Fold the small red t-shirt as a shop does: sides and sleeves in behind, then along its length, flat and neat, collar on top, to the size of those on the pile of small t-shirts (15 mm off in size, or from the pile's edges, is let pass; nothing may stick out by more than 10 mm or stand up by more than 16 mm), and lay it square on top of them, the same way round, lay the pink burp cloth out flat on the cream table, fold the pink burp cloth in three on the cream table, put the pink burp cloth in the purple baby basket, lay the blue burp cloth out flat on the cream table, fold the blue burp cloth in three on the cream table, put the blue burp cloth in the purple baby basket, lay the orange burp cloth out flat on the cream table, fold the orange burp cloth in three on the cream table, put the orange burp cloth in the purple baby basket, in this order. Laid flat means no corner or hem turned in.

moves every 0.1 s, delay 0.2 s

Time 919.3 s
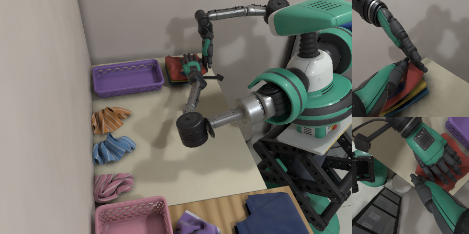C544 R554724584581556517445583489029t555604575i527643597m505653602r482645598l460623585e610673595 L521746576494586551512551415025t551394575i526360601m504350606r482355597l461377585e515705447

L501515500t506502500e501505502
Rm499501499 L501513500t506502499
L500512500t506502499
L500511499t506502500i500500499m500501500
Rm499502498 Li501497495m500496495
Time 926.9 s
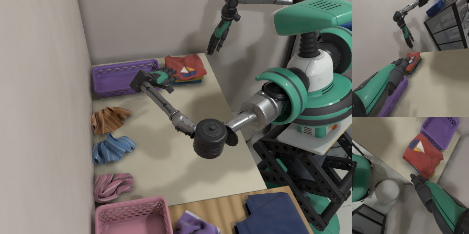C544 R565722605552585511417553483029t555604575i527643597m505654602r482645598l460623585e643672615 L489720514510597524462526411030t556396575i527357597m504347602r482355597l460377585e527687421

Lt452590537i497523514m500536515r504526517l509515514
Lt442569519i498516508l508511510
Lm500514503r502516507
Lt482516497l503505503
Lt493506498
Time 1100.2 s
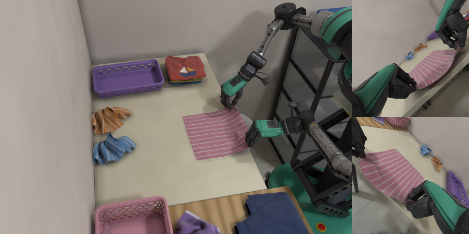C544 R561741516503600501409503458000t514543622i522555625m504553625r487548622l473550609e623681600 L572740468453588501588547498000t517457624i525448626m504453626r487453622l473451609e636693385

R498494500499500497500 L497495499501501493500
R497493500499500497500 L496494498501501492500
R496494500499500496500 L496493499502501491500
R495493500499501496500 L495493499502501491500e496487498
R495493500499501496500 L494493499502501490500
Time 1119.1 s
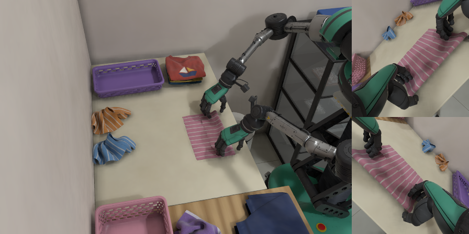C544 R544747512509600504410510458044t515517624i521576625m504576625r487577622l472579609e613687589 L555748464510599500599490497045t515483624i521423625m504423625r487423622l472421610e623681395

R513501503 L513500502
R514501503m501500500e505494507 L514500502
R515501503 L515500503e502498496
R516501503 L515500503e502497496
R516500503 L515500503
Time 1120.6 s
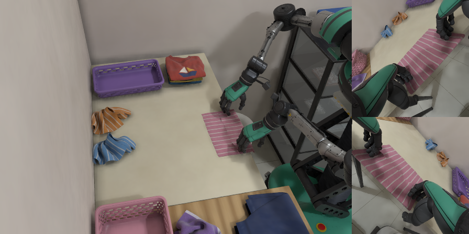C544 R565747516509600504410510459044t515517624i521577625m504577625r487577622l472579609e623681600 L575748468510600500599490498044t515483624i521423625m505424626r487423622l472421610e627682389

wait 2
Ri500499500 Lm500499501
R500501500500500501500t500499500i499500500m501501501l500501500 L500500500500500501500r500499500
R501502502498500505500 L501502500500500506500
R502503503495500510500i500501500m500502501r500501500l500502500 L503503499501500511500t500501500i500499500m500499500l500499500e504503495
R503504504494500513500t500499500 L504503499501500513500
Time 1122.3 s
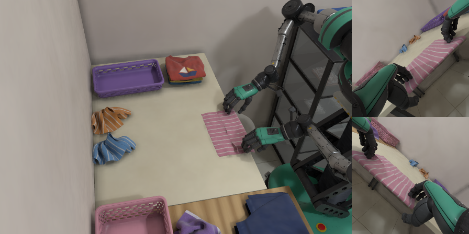C544 R566751518465592484416461462050t514514624i521578625m504581626r487579621l473582609e635679606 L576751468462593501593538498049t514485624i521422625m504421625r487421622l472419610e633690386

R499500499496500510500t500502500m500498500r500498500l500499500 L499501500500500510500t500498500m500502500r500503500l500500499
R499501499496500509500t500503500r500495500l500496500 L498501500500500510500t500497500m500501500r500505500l500504500
R498501500496500509500t500508499i500495500m500496499r500496500l500496500 L498501500500500510500t500491499i500505500m500503500r500503500l500504500
R498501499496500510500t500503500i500496500m500495500r500498500l500498500 L499501500501500511500t500497500i500504500m500504500r500501500l500503500
R498501499495500511500t500504500m500498500r500498500l500498500 L499501500501500512500t500495500m500502500r500503500l500503500
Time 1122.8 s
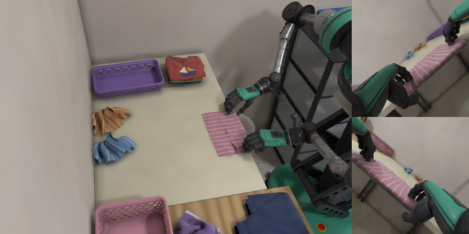C544 R565752517449583477425444465044t515518624i521577625m504578626r487575622l473577609e636682606 L575752468445583501583555498043t515481624i521424625m504423625r487426622l472423609e635695387

R498500499495500512500t500499500i500499500m500499500 L498501500500500512500t500501501i500501500m500501500r500501500e500507506
R498500499495500511500t500503500i500495500m500495500r500496500l500496500 L498500500500500512500t500499500i500501500r500504500l500504500
R499498499497500508500t500503500l500496500 L498498500501500509500t501492498i500505499m500503499r500504500l501504500
R499495499498500505500i500495500m500495500r500495500l500496500 L499495500t500496500i500504500m500505500r500505500l501504500
R500493500500500501500t500503500i500496500m500495500r500496500l500496500 L500493500500500501500i500504500l500504500
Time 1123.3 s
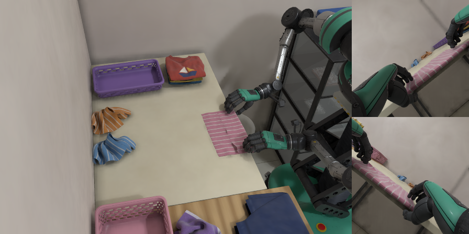C544 R564752516435569470437428471033t515523624i521570625m504572625r487570622l473572609e636688605 L574752468428570502570572498035t515476624i521428625m504426625r487430622l472428609e635699390

R501493501501500498500t500503500i500495500m500495500r500495500l500495500 L501493500t499500501i500503501m500504501r500504500l500505500
R500492501502500497500t500503500m500495500 L500493500500500497500t500497500i500504500m500504500
R500493500501500496500t500503500i500495500m500495500r500495500l500495500 L500493500500500496500t500496500i500504500m500505500r500505500l500505500
R500494500501500497500t500503500i500495500m500495500r500496500l500495500 L501494500500500497500t500496500i500505500m500505500r500505500l500504500
R502495500t500506500i500495500m500495500r500495500l500494500 L502495500t500497500i500504500m500505500r500506500l500506500
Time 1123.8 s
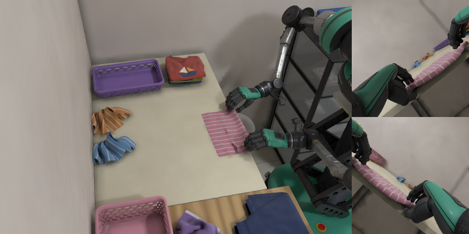C544 R564748517435570471436429471021t515528624i521563625m504564625r487564622l472566609e637686605 L574748468429570502570571499022t515471624i521435625m504433625r487436622l472435609e636699389

R502496500t500504500i500496500m500495500r500495500 L502496500t500496500i500505500m500505500
Rt499504500i500495500m500495500r500495500l500495500 L501497500t500496500i500505500m500505500r500505500l500505500
R500499501501500499500t499504500i500495500m500495500r500495500l500494500 L500498500500500499500t500496500i500505500m500505500r500506500l500506500
R500499501501500498500t500504500i500494500m500495500r500495500l500494500 L500499500500500497500t500496500i500506500m500505500r500506500l500506500e497496500
Rt500504500i500494500m500495500r500495500l500494500 Lt500495500i500506500m500506500r500506499l500506500
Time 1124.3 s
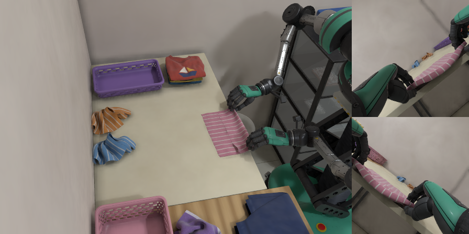C544 R564746517437572471435430470008t515533624i521556626m504556626r487556622l472558610e637684606 L575746468430572502572570498010t515466624i521442626m504441626r487444622l472442609e636697388

R501500500500500499500t500505500i500494499m500494500r500494500l500494500 Lt499495500i500506500m500506500r500506499l500505500
Rt500505500i500494498m500494499r500495500 Lt499494500i500507499m500506500
Rt500506500 Lt500492499i500508498m500507499
Rt501507498m500498499 Lt500493498i500506498m500503498
Rt502516494i499490496m500495497 Lt501482494i499510496m501506497
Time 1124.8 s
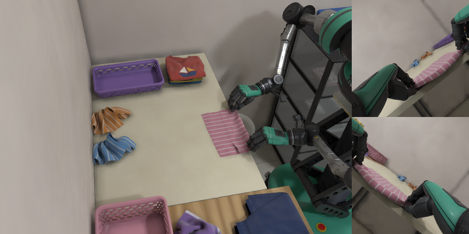C544 R565746517438573472433432470000t515536625i521550626m504549626r487548622l472549610e637683606 L575746468432573502573568498002t515464626i521447626m504447627r487453621l472450610e635696388

Rt503524490i498486494m500492496 Lt502474490i498514494m501508496
Rt503527489i498485494 Lt502470488i498517493m501509495
Rt503526489
hold
Lt502471488
hold
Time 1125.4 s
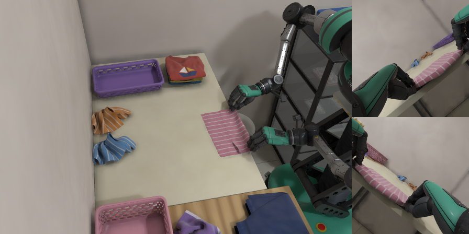C544 R565746517438573471433432470000t514537625i519549625m503548626r487547622l472549610e637683606 L575746468432573502573568498000t516463626i522449626m504447626r487453621l472451610e635696388

R499499500500500499500 L500499500
R498495500502500496500 L499495499500500496500
R498491499503500493500 L499491499500500492500
R498489499503500491500 L498488499500500490500
R497490500504500490500 L498488500500500489500
R496489499504499489500 L497488500500501489500
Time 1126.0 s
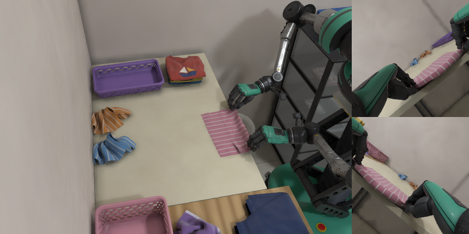C544 R564745517442577473430436468000t514537625i519549625m503548626r487547622l472549610e637681607 L574745468436577502577564499000t516463626i523449626m504448626r487453621l472451610e635695386

R495489499504499489500 L496488499500501489500e496484496
R494489499504500488500 L495488499500501488500e496482496
R492489499504500487500 L494489499501501486500e497483496
R490489498504500485500 L491489498502501485500e497483496
R488489498503499484500 L487489497502500484500e496482497
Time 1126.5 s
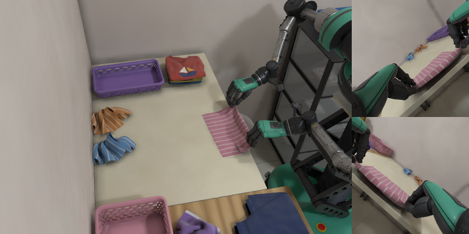C544 R562740516458588479420453463000t514537625i519549625m503548626r487547622l472549610e636676608 L573739468454588503588547498000t516463626i523449626m504448626r487453621l472451610e634687384

R487490497503499483500 L484489497502501484500e495482499
R485491497504499482500 L484490497502501483500e494482501
R484493496504499482500 L483493496502500482500
R483493496504500482500 L482493496502500482500
R483496496504500481500e471506481 L481495496503500482500
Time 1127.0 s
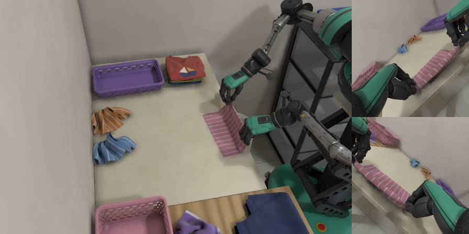C544 R556735515485598486411481459000t514537625i519550625m503548626r487547622l472549610e630677605 L567735467481598507598519498000t516463626i523449626m504448626r487453621l472451610e631678383

R482497495504500482500 L481496496503500482500
R482499495503500483500 L481499496503500483500
R482502496503500484500 L481501496503500484500
R482503497503501485500 L481503496503499485500
R483504496503501485500 L482505496502499485500
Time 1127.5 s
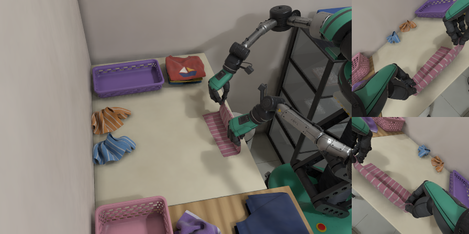C544 R548733513518598494410513459000t514537625i519550625m503548626r487547622l472549610e615681594 L559733464514598512599486498000t516463626i523449626m504448626r487453621l472451610e626673388

R484506496503501486500 L483506497502499486500
R485508497503501487500 L485507497502499487500
R487509497503501489500 L486509497501499489500
R489511497503501490500 L487510497501499490500
R490511498503500491500 L489510498501499490500
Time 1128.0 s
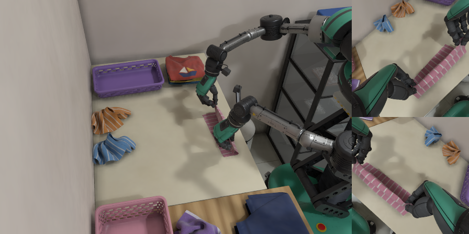C544 R539736512543590499416540462000t514537625i519550625m503548626r487547622l472549610e603684579 L550735463540590518592460498000t516464626i523450626m504448626r487453621l472451610e620675399

R492510498502500491500 L491509499501499491500
R493509498502500493500 L493509499500500493500
R494508498503500494500 L494509499499500494500
R495508499503500495500 L494508499499500494500
R496509499502500495500 L495508499500500495500
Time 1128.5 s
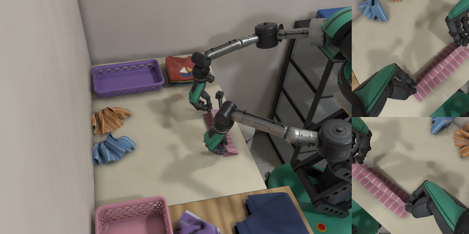C544 R534741511558581503424555465000t514538625i519550625m503548626r487547622l472549610e596685565 L545740462555581520583445498000t516464626i523450626m504448626r487453621l472451610e615678413

R497509499502500495500 L496508499500500495500
R498508498502500496500 L497507500499500496500
R499504499 L499504500499500497500
hold
hold
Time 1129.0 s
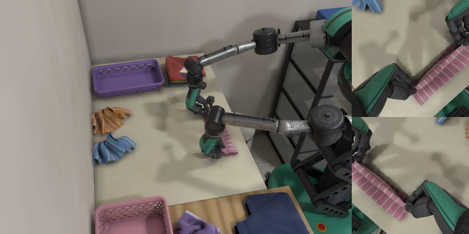C544 R532745510565575507430564467000t514538625i519550625m503548626r487547622l472549610e593685554 L543745461563575520577436498000t516464626i523450626m504448626r487453621l472451610e613679429

hold
L500500500
hold
hold
R501500500 L501500500
L502500500
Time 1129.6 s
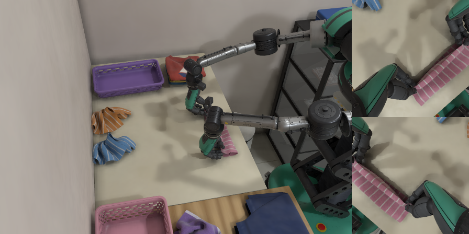C544 R532745510565575507430564468000t514538625i519550625m503548626r487547622l472549610e592685554 L543745461564575519576435498000t516464626i523450626m504448626r487453621l472451610e613678433

R502500500 L502501500
R502500500 L502501500
hold
R500500500499500502500t503523491i500487495m502495497l500501500 L501499500500500503500t502473490i497513495m500507497r500499501
R499500500498500508500t502514495i501495497m501501498r500505500l500504500 L500499500500500509500t500484494i498504498m500502498r500495501l500496500
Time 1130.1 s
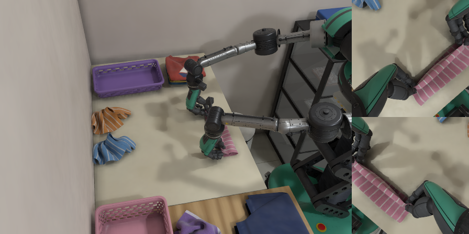C544 R533746510565575507430564468000t514538625i519550625m503548626r487547622l472549610e593685555 L544746461564575519576435498000t516464626i523450626m504448626r487453621l472451610e613679430

R499499500497499513500t501504498i502504500m501506499r500507500l500507500 L500500500499501514500t499494497i499495500m500498499r500492500l500492501e505499455
R499499500496499515500t501495500i502511501m500511500r500513500l500512500 L500500501499501516500t499503499i499491500m501491500r500489500l500485501
R499499500495499516500t501497500i501505499m501506500r500506500l500506500e513501531 L499499501499501516500t499499499i499497499m501497500r500494500l501495500
R499500500495499516500t500491500i500509499m500509500r500508500l500506500 L499499501499501516500t499506500i499493499m501493500r500492500l501495499
R498499500495500515500t500496500i500503499m500504500r500504500l500505500 L499499501500501516500t500503500i500496500m500497500r500496500l500497499
